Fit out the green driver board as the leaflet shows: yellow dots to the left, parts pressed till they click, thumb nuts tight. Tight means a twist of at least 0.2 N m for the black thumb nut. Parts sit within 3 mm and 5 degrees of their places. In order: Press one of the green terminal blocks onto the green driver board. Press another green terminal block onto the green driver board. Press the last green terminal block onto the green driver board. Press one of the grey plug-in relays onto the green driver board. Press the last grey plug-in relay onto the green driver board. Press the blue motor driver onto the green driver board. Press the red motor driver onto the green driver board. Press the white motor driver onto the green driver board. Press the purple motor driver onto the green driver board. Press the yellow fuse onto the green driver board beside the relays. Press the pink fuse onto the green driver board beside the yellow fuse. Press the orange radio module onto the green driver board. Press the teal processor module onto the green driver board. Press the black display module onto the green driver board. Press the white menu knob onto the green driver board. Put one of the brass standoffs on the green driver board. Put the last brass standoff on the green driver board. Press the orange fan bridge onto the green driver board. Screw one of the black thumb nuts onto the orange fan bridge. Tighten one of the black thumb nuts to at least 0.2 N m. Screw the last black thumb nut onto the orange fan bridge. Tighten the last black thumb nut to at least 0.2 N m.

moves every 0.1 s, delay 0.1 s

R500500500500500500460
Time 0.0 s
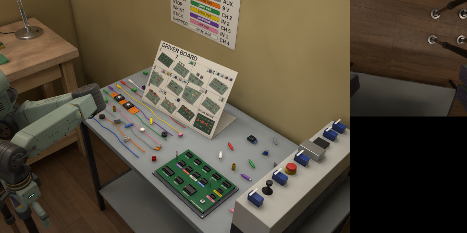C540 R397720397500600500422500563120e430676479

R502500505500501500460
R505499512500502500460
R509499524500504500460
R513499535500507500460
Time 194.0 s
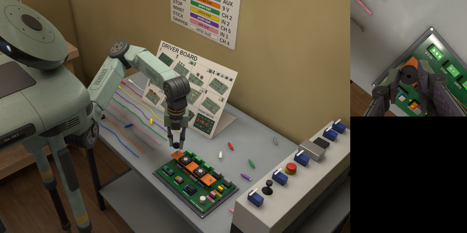C540 R504725478500600500600500493024e452673551

R500502500500500500500
hold
hold
R499501499500481500500
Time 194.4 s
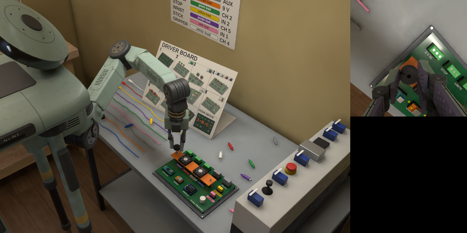C540 R504727478500600500600500494024e452674551

R499502499499465500500
R499502499499474499500
R500503498
R501504498500498500500
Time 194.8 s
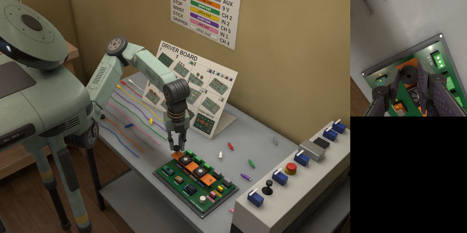C540 R504727477500600500596500526024e449668550

R501505498
R500506499
R499506500
R500506500
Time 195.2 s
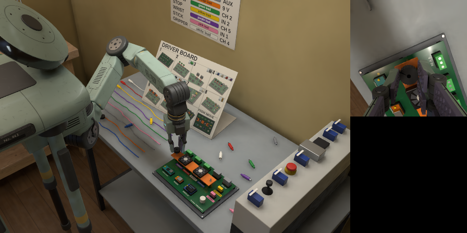C540 R504729476500600500596500528024e450668549

R500505500
hold
hold
R500502499500512500500e505510503
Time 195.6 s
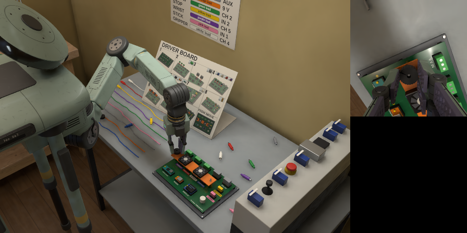C540 R504731477501600500596499528024e450669550

R500502499500525501500
R500502499500539501500
R500502499500550500500
R500502500500555500500e512529506
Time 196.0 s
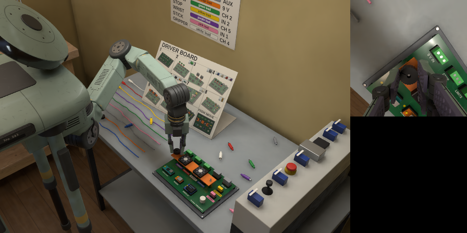C540 R504731477500600500600500495024e453674551

R500502500500556501500
R500502499500557501500
R500502499500557500500e504510501
R500502499500556500500e502504500
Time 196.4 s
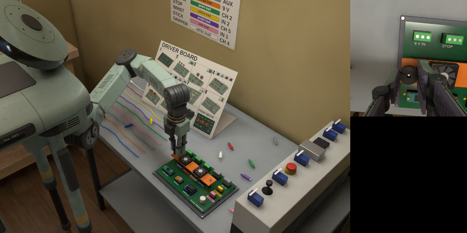C540 R504731477500600500564500423024e457685553

R500502499500558500500e500501500
R500502499500558500500e501503500
R500502499500557500500e500501500
R500502499500556500500e502503500
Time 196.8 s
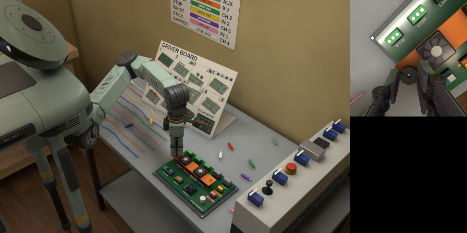C540 R504731477501600500477500403024e457686553

R500502499500556500500e500500500
R500502499500557500500e501502500
R500502499500557500500e501500499
R500502499500556500500e500497499
